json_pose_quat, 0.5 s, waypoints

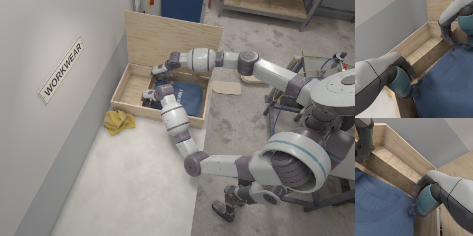R 949 -7 947, 3 -12 -99, 87 49 -3, 31, tips 21 33 153, 30 83 155, 5 84 154. L 833 176 948, 0 -7 -100, -95 -31 2, 30, tips 21 -32 154, 30 -83 155, 6 -81 154. Base. Camera 153 756 2146, 33 -43 -84, -73 -69 6
{"right": {"position": [0.949, -0.007, 0.947], "rotation": [0.042, 0.503, 0.862, -0.045], "gripper": 0.031, "thumb": [0.021, 0.033, 0.153], "index": [0.030, 0.083, 0.155], "middle": [0.005, 0.084, 0.154]}, "left": {"position": [0.833, 0.176, 0.948], "rotation": [0.026, 0.809, -0.586, 0.020], "gripper": 0.030, "thumb": [0.021, -0.032, 0.154], "index": [0.030, -0.083, 0.155], "middle": [0.006, -0.081, 0.154]}, "base": [0.000, 0.000, 0.000]}

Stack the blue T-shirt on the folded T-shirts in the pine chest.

{"right": {"position": [0.954, -0.004, 0.976], "rotation": [0.046, 0.503, 0.862, -0.036], "gripper": 0.032, "thumb": [0.022, 0.033, 0.153], "index": [0.030, 0.084, 0.155]}, "left": {"position": [0.840, 0.182, 0.978], "rotation": [0.020, 0.812, -0.583, 0.026], "gripper": 0.037, "thumb": [0.021, -0.031, 0.153], "index": [0.030, -0.084, 0.155], "middle": [0.005, -0.092, 0.156]}}
